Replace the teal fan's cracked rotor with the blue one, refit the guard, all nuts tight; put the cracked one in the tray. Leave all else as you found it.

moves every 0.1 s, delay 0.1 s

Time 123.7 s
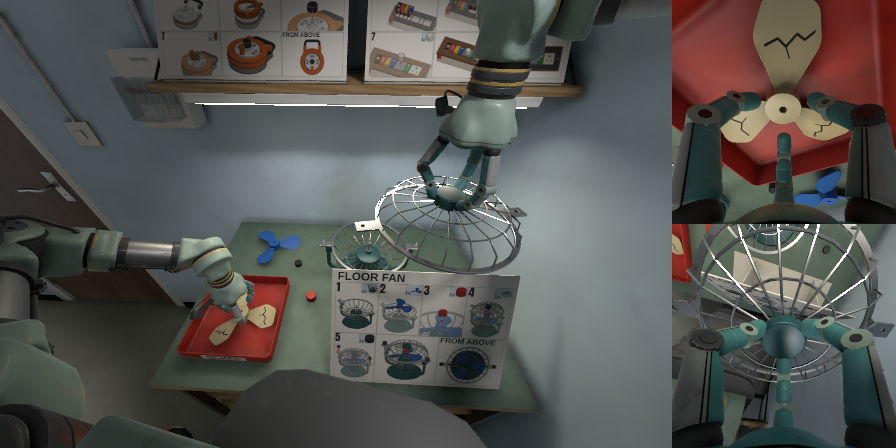C541 R554557329501600500596499471041t500471646i525514645m475514645e599498274 L432658335500600502400500499056t500536647i531482647m469482647e381562300 E513541

L480438536514488504500e490478486
L473448550515487504500e495482493
L468462561516487503500e500488500
L464473567516487503500e504493505
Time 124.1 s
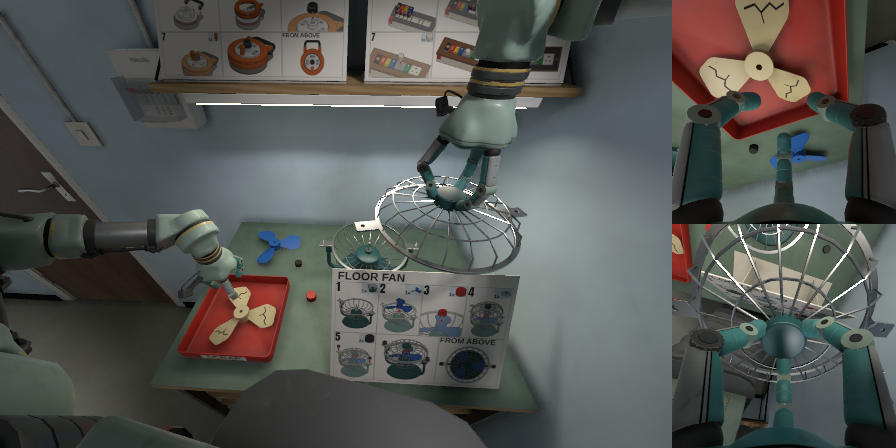C541 R554557329501600500596499471041t500471646i525514645m475514645e599498275 L426640348495599516401497486056t500536647i531482647m469482647e378556296 E513541

L462483571517487502500e508497511
L462490571517487502500
L464495565517487501500
L468498557517488501500
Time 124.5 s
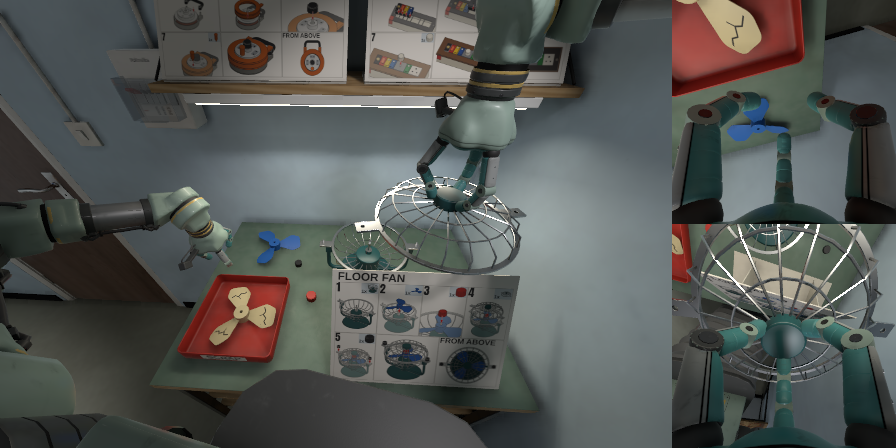C541 R554557329501600500596499471041t500471646i525514645m475514645e599498274 L414635371490594532404499472056t500536647i531482647m469482647e380556299 E513541

L476500543516489500500
L484500530514491500500
L492500516
L497499507
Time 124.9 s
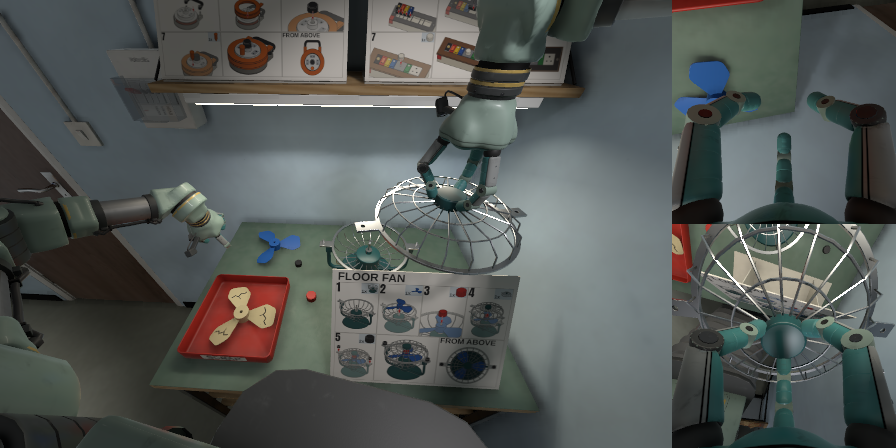C541 R554557329501600500596499471041t500471646i525514645m475514645e599498274 L406635385485588545408505461056t500536647i531482647m469482647e381558301 E513541

hold
hold
hold
B500500499
B498502492
